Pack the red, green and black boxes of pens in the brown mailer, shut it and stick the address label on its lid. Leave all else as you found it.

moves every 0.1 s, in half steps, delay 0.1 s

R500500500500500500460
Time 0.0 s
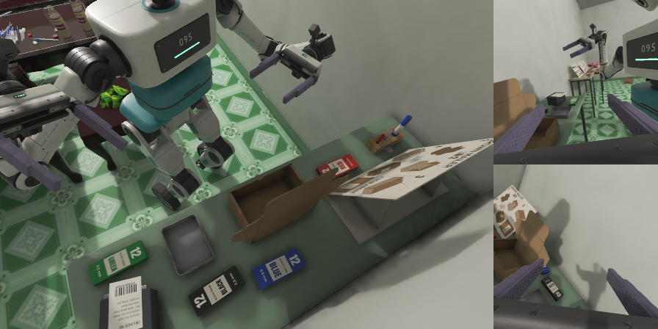C559 R439597307580529447461459418128e363649333 L523631395427507433432500574128e536669491

R510502498502494500460
R523504493508484498460
R541508484514472497464
R560512474521460493500
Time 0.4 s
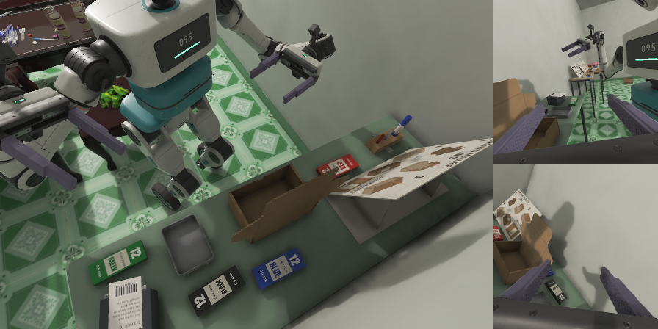C559 R442598306584530455467463413090e363649333 L523631395427507433432500574128e536669491

R570522459526456488500
R575532443529458483500
R573546436529462483500
R569558434525466486500
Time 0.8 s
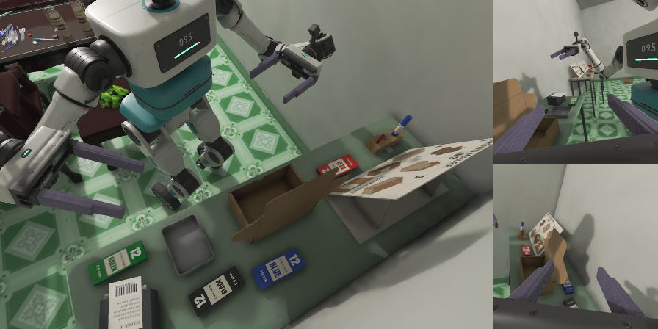C559 R460605294596526495498486401087e366648330 L523631395427507432432500574128e536669491

R563566444517468494500
R560572457508468500500
R549582466499470513500
R532592470489474525500e540458460
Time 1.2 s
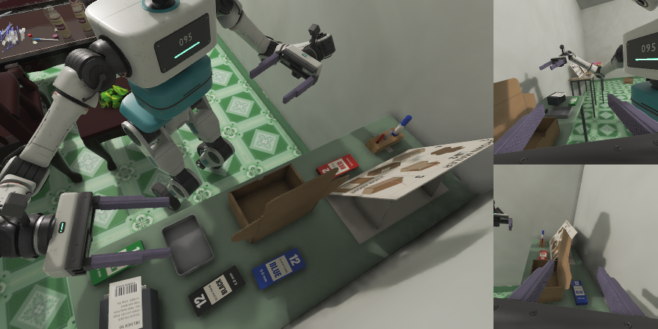C559 R471619285595525518520495402087e370644325 L523631395427507432432500574128e536669491

R518602463484480537500e551466463
R513614452485490542500
R514622447486496544500
R522624452488496546500
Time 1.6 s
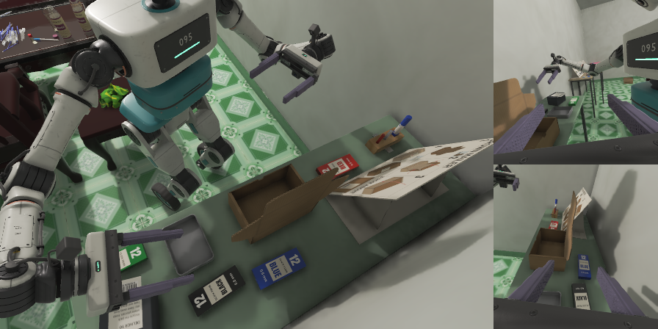C559 R476645275579555526535494407087e385636316 L523631395427507432432500574128e536669491

R531618458487494548500
R539610466483488551500
R537586473480484554500
R530554479476482555500
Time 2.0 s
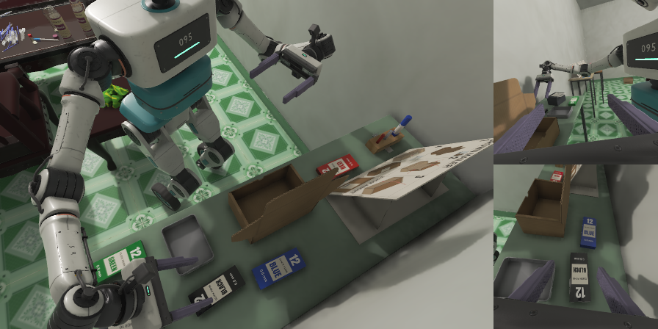C559 R482667268555579525544498410087e401633312 L523631395427507432432500574128e536669491

R516522482476484547500
R507502484481490533500
R501496487488496519500
hold
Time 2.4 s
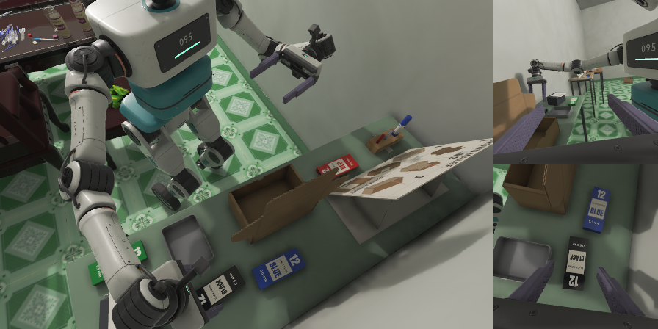C559 R485671264527595517553500415087e422623311 L523631395427507433432500574128e536669491

R502500500499500502500
hold
hold
R502510501
